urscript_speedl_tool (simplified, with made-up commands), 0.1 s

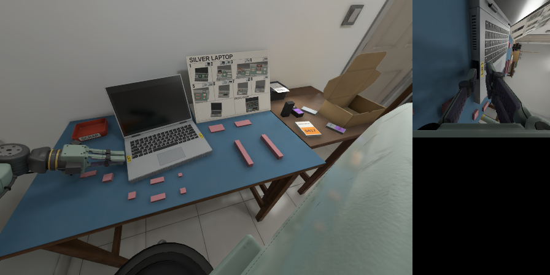R -322 427 331, 80 47 38, 42 -88 20, 18. Base. Head -38 44. Camera 463, 0 69 72, 100 0 0

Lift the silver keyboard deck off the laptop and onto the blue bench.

speedl(in_tool([0.004, 0.002, 0.049, 0.00, 0.00, 0.00]), a=5)
rq_move(218)
set_base([0.000, 0.000, 0.00])
set_head([0.00, 0.00])
